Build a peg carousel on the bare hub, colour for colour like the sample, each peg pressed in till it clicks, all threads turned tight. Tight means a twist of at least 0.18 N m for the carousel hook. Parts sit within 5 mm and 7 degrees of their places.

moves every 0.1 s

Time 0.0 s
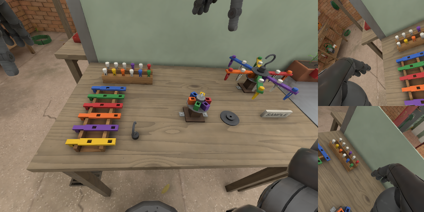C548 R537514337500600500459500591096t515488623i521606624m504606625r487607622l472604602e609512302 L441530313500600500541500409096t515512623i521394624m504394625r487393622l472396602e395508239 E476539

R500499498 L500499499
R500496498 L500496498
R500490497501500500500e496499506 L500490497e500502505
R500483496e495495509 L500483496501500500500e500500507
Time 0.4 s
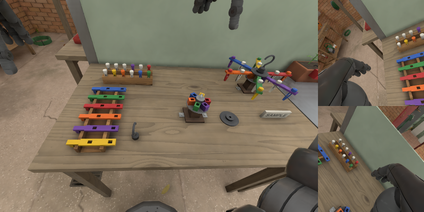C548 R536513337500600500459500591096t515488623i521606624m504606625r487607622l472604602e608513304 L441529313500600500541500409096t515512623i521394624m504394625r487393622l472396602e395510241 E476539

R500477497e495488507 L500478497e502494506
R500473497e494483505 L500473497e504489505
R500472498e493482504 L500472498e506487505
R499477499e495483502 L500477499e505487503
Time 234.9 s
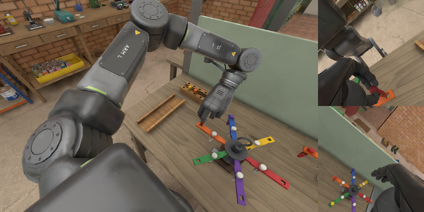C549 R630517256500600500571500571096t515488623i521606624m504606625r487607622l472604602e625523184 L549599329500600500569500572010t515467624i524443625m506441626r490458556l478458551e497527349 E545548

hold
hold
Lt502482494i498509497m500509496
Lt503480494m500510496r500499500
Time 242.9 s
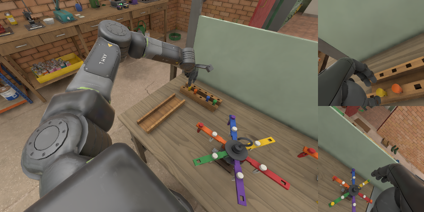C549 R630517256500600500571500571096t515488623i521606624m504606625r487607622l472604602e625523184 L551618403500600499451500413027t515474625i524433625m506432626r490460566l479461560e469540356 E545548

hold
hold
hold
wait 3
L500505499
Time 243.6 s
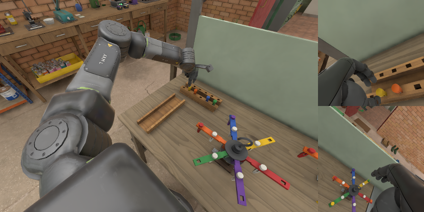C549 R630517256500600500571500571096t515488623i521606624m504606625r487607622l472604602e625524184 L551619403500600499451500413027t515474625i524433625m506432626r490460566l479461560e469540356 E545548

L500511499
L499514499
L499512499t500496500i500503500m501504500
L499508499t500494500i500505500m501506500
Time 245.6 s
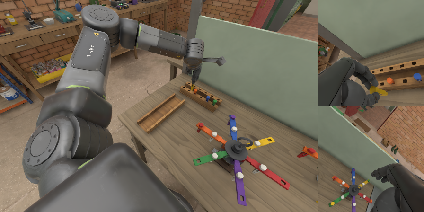C549 R630517256500600500571500571096t515488623i521606624m504606625r487607622l472604602e625524184 L549601385501600500466500406010t515466624i524443625m506440626r491460559l479460554e464531355 E545548

L494488447500486501500m500508497l500499498
L495490447500486500500i498506498r499499498l500499498
L495490446500485500500
L494492446499485501500r500499499l500499499e522486496
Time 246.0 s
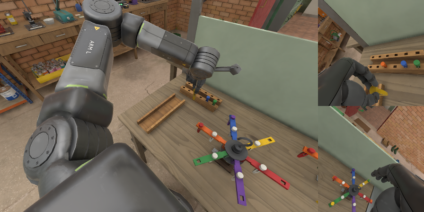C549 R630517256500600500571500571096t515488623i521606624m504606625r487607622l472604602e625524184 L547597362501600501487501401010t515466624i524443625m506440626r490459557l478459552e468526354 E545548

L495492446499486501500e526486495
L495493447499486500500r500498499e528487494
L494493446499485500500
L494493446499485501500
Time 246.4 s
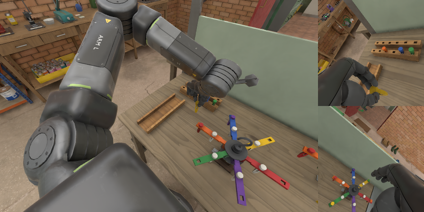C549 R630517256500600500571500571096t515488623i521606624m504606625r487607622l472604602e625524184 L545594340501600501509500400010t515466624i523443625m506440626r490458556l478458551e480520351 E545548

L494494446499486501500
L495494446499486500500e541483481
L495495445499485500500e544477474
L494496445499485501500e544475468
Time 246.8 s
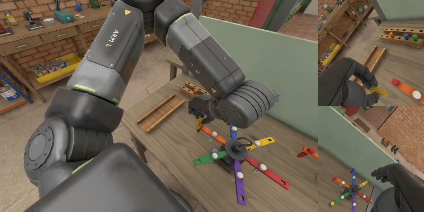C549 R630517256500600500571500571096t515488623i521606624m504606625r487607622l472604602e625524184 L542592317501600501530501404010t515466624i523443625m506440626r490457556l478458551e497514343 E545548

L494497445499485501500e542477464
L494499448499486500500e538486466
L494501451499487500500
L495507463499490500500
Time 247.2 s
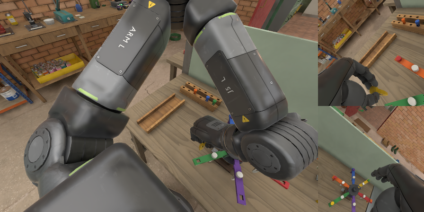C549 R630517256500600500571500571096t515488623i521606624m504606625r487607622l472604602e625524185 L540592296501600502547501412010t515466624i523443625m506440626r490457556l478458551e513507330 E545548

L497513476498493500500
L498516487498496500500t500487496m500508496
L499516495
L499509499
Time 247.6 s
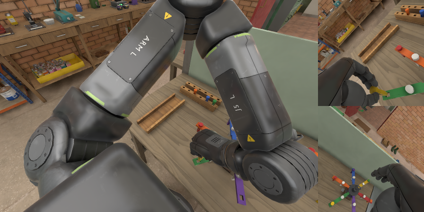C549 R630517256500600500571500571096t515488623i521606624m504606625r487607622l472604602e625523185 L540598291500600500552500414010t515466624i523443625m507440626r490457556l478458551e521510326 E545548

L499502499
L499500499500500500500
hold
Lt500485495i499507498m499509496
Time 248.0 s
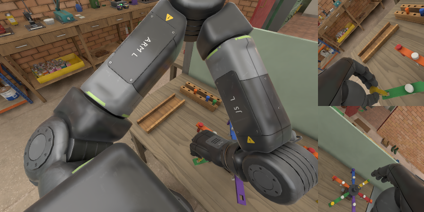C549 R630517256500600500571500571096t515488623i521606624m504606625r487607622l472604602e625523185 L540599291500600500552500414010t515466624i523443625m507440626r490457556l478458551e521511326 E545548

Lt501481493i499509497m499511495
Lt501480493m499512495
hold
hold
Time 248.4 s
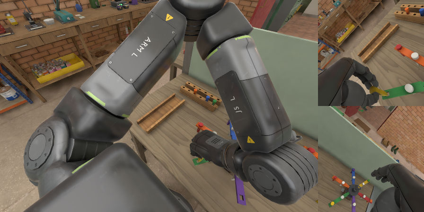C549 R630517256500600500571500571096t515488623i521606624m504606625r487607622l472604602e625523185 L540599291500600500552500414009t515466624i524444625m506440626r490457556l478458551e521511326 E545548

hold
hold
L498499501
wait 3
L500499502499500501500
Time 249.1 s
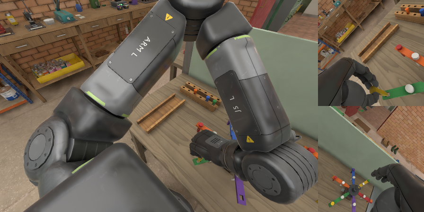C549 R630517256500600500571500571096t515488623i521606624m504606625r487607622l472604602e625523185 L540599291500600500552500414009t515466624i524444625m506440626r490457556l478458551e521511326 E545548

L500500503498501501500
L500504503499501501500
L499509501
L499513500
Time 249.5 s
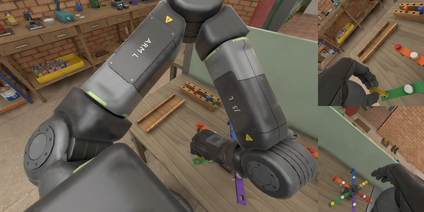C549 R630517256500600500571500571096t515488623i521606624m504606625r487607622l472604602e625523185 L540601292499600499551500414009t515466624i524444625m506440626r490457556l478458551e521513327 E545548

L499517500
L499519500
L498519500
L498518500
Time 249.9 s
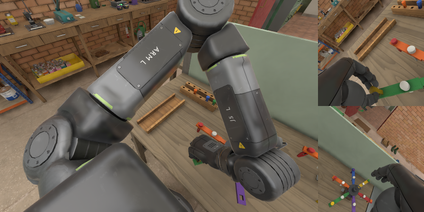C549 R630517256500600500571500571096t515488623i521606624m504606625r487607622l472604602e625523185 L540609292498600499551500414009t515466624i524444625m506440626r490457556l478458551e525518326 E545548

L499518500e508511498
L498518500500500498500e508511496
L497517500501500496500t502481493m499513494e506515501
L497515500501500496500e504519505
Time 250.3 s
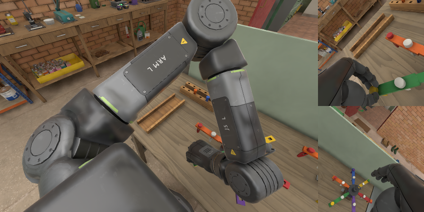C549 R630517256500600500571500571096t515488623i521606624m504606625r487607622l472604602e625523185 L540617292501600500551499414008t514466624i524445625m506440626r490457556l478458551e528523326 E545548

L497514500500500497500e503519505
L498513499499500498500t503479493m500510496e503514503
hold
hold
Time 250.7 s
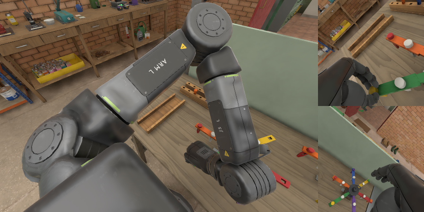C549 R630517256500600500571500571096t515488623i521606624m504606625r487607622l472604602e625524185 L540618293505600501551499414008t514466624i524446624m506441625r490457556l478458551e528527328 E545548

L500510500
L501500500498500504500
L502489501497500506500
L503484502498500504500
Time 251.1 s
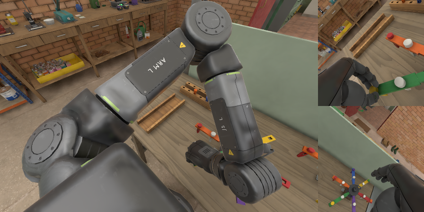C549 R630517256500600500571500571096t515488623i521606624m504606625r487607622l472604602e625524185 L540615292500600499551499414008t515465624i525444625m506439626r490457556l478458551e527526328 E545548

L502482501
L500489500
Lt502481493i497509497m499512495
hold
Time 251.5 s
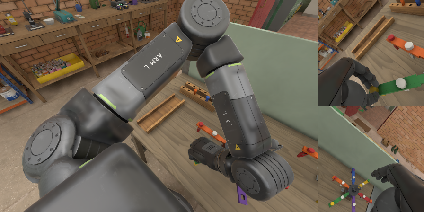C549 R630517256500600500571500571096t515488623i521606624m504606625r487607622l472604602e625523185 L541612292499600499551499414009t515465624i524444625m506439626r490457556l478458551e525523328 E545548

hold
L496501500
L495505500t501485495i498507497m500509496
L496506499t500495499i500502499m500503499
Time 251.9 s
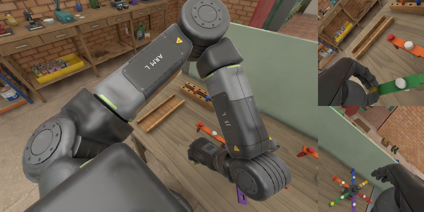C549 R629517256500600500571500571096t515488623i521606624m504606625r487607622l472604602e625523185 L540613292499600499551499414009t515466624i524444625m505440626r490457556l478458551e526524328 E545548

L497504499t500501500i500499500m500499500
Li500498500m500499500
L498497500t501501500i500498500m500498500
L499490501t500502500i500498500m500498500
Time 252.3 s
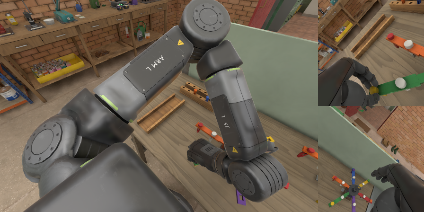C549 R630517256500600500571500571096t515488623i521606624m504606625r487607622l472604602e625523185 L540614292499600499551499414013t515468625i524442625m505438626r490457556l478458551e526525328 E545548

L500483504500502500500t500505500i500493500m500495500r500501501l500501501
L504479515500508500500t500506499i500490500m500494499r500503503l500501504
L509480528500514500500i500492500m501496499r500502506l500501503
L513487540500520499500t500502500l501501505
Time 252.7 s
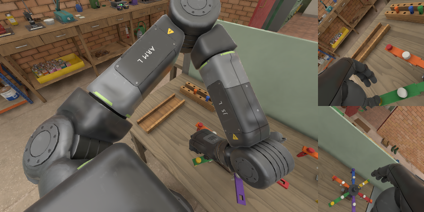C549 R630517256500600500571500571096t515488623i521606624m504606625r487607622l472604602e625524185 L542606299499600499541499409026t515473624i524433625m506432625r490460559l478460554e519519332 E545548

L516494547500523499500r500500503l501501504
L517498549500524499500r500500502l501501504e465494521
L517500549500525499500r500500502l500500502e464495519
L517501548501525499500r500500502
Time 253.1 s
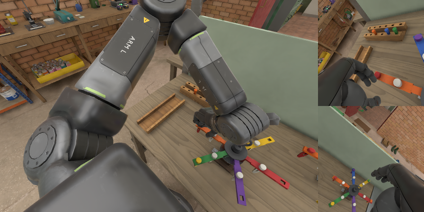C549 R630517256500600500571500571096t515488623i521606624m504606625r487607622l472604602e625523184 L550605319499600498507498400027t515474625i524432625m506432625r490460563l479461559e504516341 E545548

L517502549501525499500r500500502l500500501
L517503549500525499500r500500502
L518503549500525498500e463514518
L517503549501525498500e465520517
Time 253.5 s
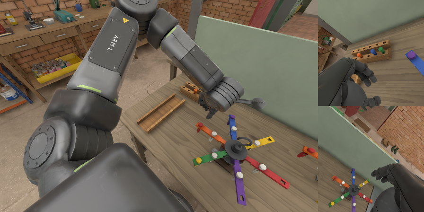C549 R630517256500600500571500571096t515488623i521606624m504606625r487607622l472604602e625524184 L558606340499600498470498405027t515474625i524432625m506432625r490460566l479461560e489520349 E545548

L517503549501525499500e467526516
L517504548500525499500e473525512
L517506549500525499500
L518507549500525499500
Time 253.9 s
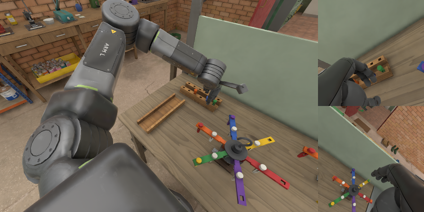C549 R630517256500600500571500571096t515488623i521606624m504606625r487607622l472604602e625524184 L565608361499600499437498422027t515474625i524432625m506432625r490460566l479461560e478529354 E545548

L518509547500525499500
L516512541500521498500
L513515534500517498500
L508516521501511498500
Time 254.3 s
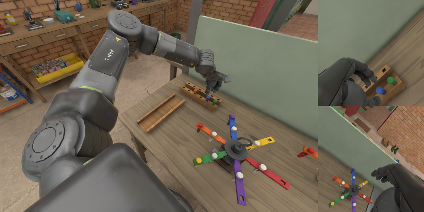C549 R630517256500600500571500571096t515488623i521606624m504606625r487607622l472604602e625524184 L572613379499600499416498446027t515474625i524432625m506432625r490460566l479461560e479536355 E545548

L503516508
L501510501500501499500
L500503499
hold
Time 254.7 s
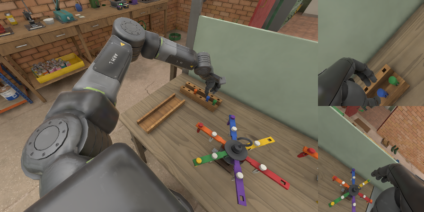C549 R630517256500600500571500571096t515488623i521606624m504606625r487607622l472604602e625523184 L573618381500600499414500449027t515474625i524432625m506432625r490460566l479461560e481539355 E545548

hold
hold
hold
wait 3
L499505498
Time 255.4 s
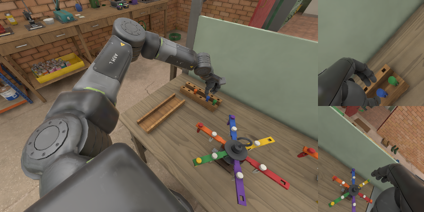C549 R630517256500600500571500571096t515488623i521606624m504606625r487607622l472604602e625524184 L573618381500600499414500449027t515474625i524432625m506432625r490460566l479461560e481539355 E545548

L499511498
L499514499
L499512500t500496500i500503500m500502500
L499509499t500494500i500505500m500505500
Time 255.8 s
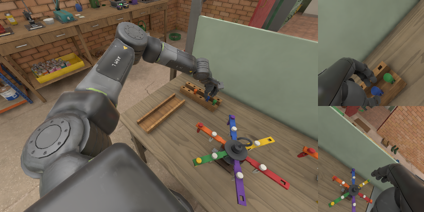C549 R630517256500600500571500571096t515488623i521606624m504606625r487607622l472604602e625523184 L573624381500600499414500449024t515472625i524433625m506433625r490460566l479461560e482542356 E545548

L499504499i500505500
Lt500495500i500505500m500505500
Lt500495500i500505500m500505500
L499499500t500495500i500505500m500505500
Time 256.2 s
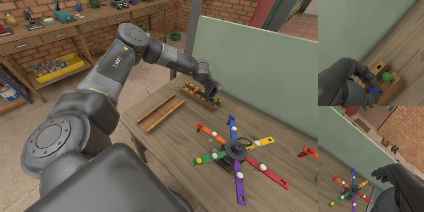C549 R630517256500600500571500571096t515488623i521606624m504606625r487607622l472604602e625524184 L573625381500600499414500449013t515467625i524440626m506438626r490460566l479461560e482542356 E545548

Lt500500499i500505500m500500499
Lt500500499i499506500m500499499
L499498499t500494498i499501499m500503499
L499490499t501488497i499502498m500506499r500500499l500500498
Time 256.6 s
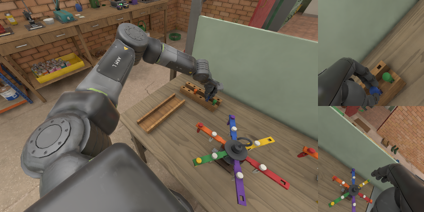C549 R630517256500600500571500571096t515488623i521606624m504606625r487607622l472604602e625523184 L573625381500600499414500449012t515467624i524442626m506439625r490460566l479461560e482542356 E545548

L499479500m500505499r500500497l501500497e497487500
L499466500t501489497i499504498m500505498
L499458498i499505499m499506498r500500497l501499497
L499455495500501500500t501489497m499507497r500500497
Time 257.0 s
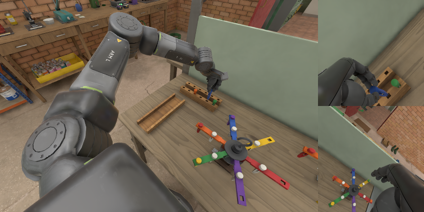C549 R630517256500600500571500571096t515488623i521606624m504606625r487607622l472604602e625524184 L573610380500600500414500449010t515466624i524442625m506439626r490460562l479460556e479536355 E545548

L499457489500503500500r500500497l500500498
L498462475500507500500r500500497l500500498
L497468461500510500500
L497472453500512500500t501488497i499505498r500499497l500499498e490483496
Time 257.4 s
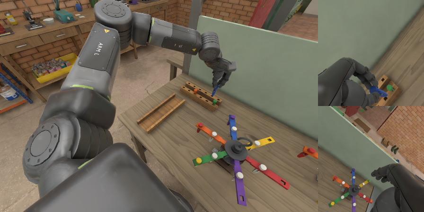C549 R630517256500600500571500571096t515488623i521606624m504606625r487607622l472604602e625524184 L572595368501600500409501459010t515466624i524442626m506439625r491460559l479460553e474528354 E545548

L497474451500512501500t501487496i499506498m500508497l500499498e493482495
L497476450500513501500t501486496e496484495
L497478449499513500500r499499499l500499499
L497480449499513500500l500499499
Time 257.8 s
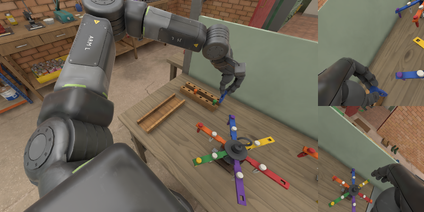C549 R630517256500600500571500571096t515488623i521606624m504606625r487607622l472604602e625524184 L571585347500600500403500477010t515465625i524442625m506439626r490459557l478458551e471521352 E545548

L497481447499513500500r499499499
L496483447500514500500
L496485448500514500500e506487494
L497485447499513500500r500498499
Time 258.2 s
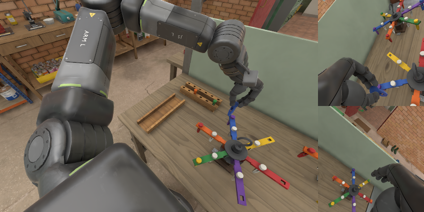C549 R630517256500600500571500571096t515488623i521606624m504606625r487607622l472604602e625523184 L570578324500600500400500498010t515465625i524442625m506439626r490458556l478458551e472516350 E545548

L497485446499513500500
L496485447500514500500
L496486447500514500500
L496490447499514500500e519486490
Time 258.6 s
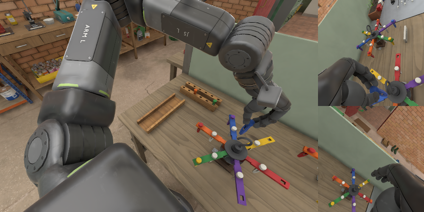C549 R630517256500600500571500571096t515488623i521606624m504606625r487607622l472604602e625523184 L569572301500600500402500518010t515465625i524442625m506439626r490457555l478458551e478511347 E545548

L496495445499514500500
L496500445500514500500
L497505446499514500500
L497509450499513500500
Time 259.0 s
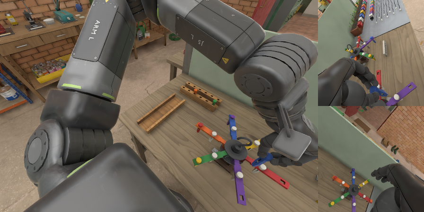C549 R630517256500600500571500571096t515488623i521606624m504606625r487607622l472604602e625524184 L568573277500600500408500538010t515465625i524442625m506439626r490457555l478458551e490507342 E545548

L496511455499511500500t500487496m500509496e531494483
L497514468499508500500e524497487
L498517482500505500500
L497520492
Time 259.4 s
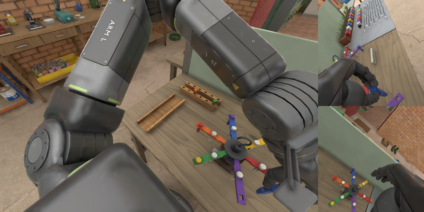C549 R630517256500600500571500571096t515488623i521606624m504606625r487607622l472604602e625523185 L567580265499600500412499548010t515466625i524442625m507439625r490457555l478458551e501506337 E545548

L498521498
L499521500
L499522500
L499522500
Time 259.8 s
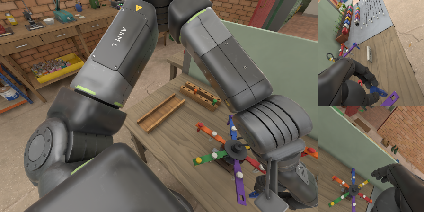C549 R630517256500600500571500571096t515488623i521606624m504606625r487607622l472604602e625523185 L567590264499600500412499548010t515466625i524442625m507439625r490457555l478458551e506510337 E545548

L499521501
L498519501
L498516500
L499510500
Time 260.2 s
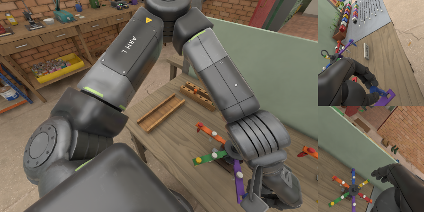C549 R630517256500600500571500571096t515488623i521606624m504606625r487607622l472604602e625523185 L567598264499600500412499548010t515466625i524442625m507439625r490457555l478458551e509517339 E545548

hold
hold
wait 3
L498499501
hold
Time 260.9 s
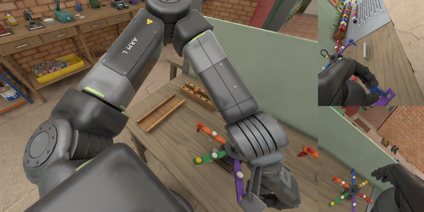C549 R630517256500600500571500571096t515488623i521606624m504606625r487607622l472604602e625523185 L567598265499600500412499548010t515466625i524442625m507439625r490457555l478458551e510517339 E545548

hold
Li499505498m499510495
hold
Lt501484495i499506498m499511495
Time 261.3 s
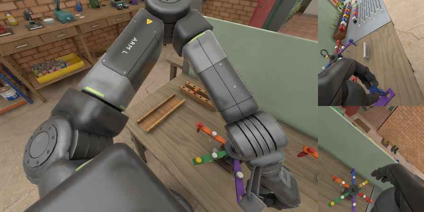C549 R630517256500600500571500571096t515488623i521606624m504606625r487607622l472604602e625523185 L567598265499600500412499548010t515466625i524443625m506440625r490457555l478458551e510517339 E545548

Lt501480493i498508497m500512494
hold
hold
L498499499500505501500
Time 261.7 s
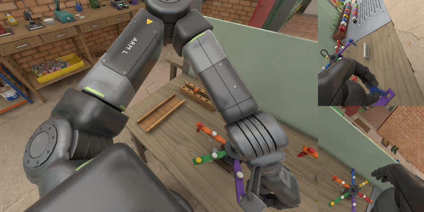C549 R630517256500600500571500571096t515488623i521606624m504606625r487607622l472604602e625523185 L567598265499600500412499548009t515466625i524443625m507440625r490457555l478458551e510517339 E545548

L497500499501509502500e501489494
L498503499501507501500
L498508500
L498514501
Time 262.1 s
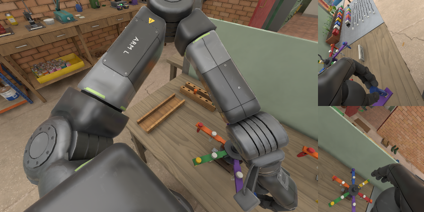C549 R630517256500600500571500571096t515488623i521606624m504606625r487607622l472604602e625524185 L567601265498600501417497555009t515466625i524443625m507440625r490457555l478458551e511516338 E545548

L498517501
L499518500
L500519500
L500519500501499500500
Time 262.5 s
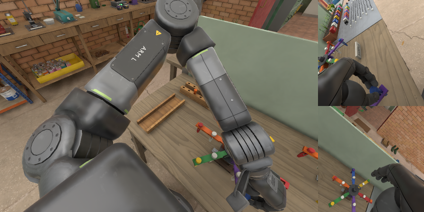C549 R630517256500600500571500571096t515488623i521606624m504606625r487607622l472604602e625523185 L567610265498600501417497555009t515466625i524443625m507440625r490457555l478458551e513524339 E545548

L499519500
L498518499502500499500
L498517498503500499500
L498515499503500499500
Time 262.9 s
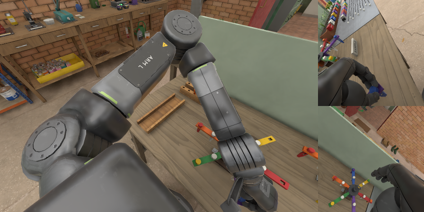C549 R630517256500600500571500571096t515488623i521606624m504606625r487607622l472604602e625523185 L567617264498600504416496555009t515466625i524443625m507440624r490457555l478458551e517532340 E545548

L499515500503500499500
L499512501
Lt502478492i498508497m499510497
hold
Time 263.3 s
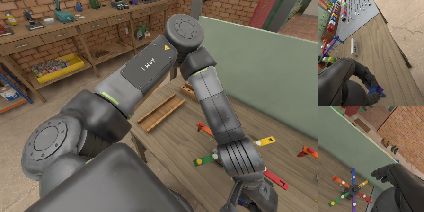C549 R630517256500600500571500571096t515488623i521606624m504606625r487607622l472604602e625524185 L568618263500600506416497555009t515467625i523444624m507441624r490457555l478458551e519534339 E545548

L498509503
L498499505498499502500
L499488506495499503500e491484502
L500482506
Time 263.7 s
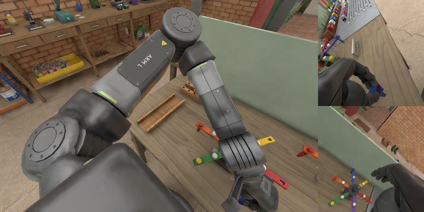C549 R630517256500600500571500571096t515488623i521606624m504606625r487607622l472604602e625524185 L567614264498600502416497554009t515465625i523443625m507439625r490457555l478458551e516531340 E545548

L500482505
L498489502
hold
hold
hold
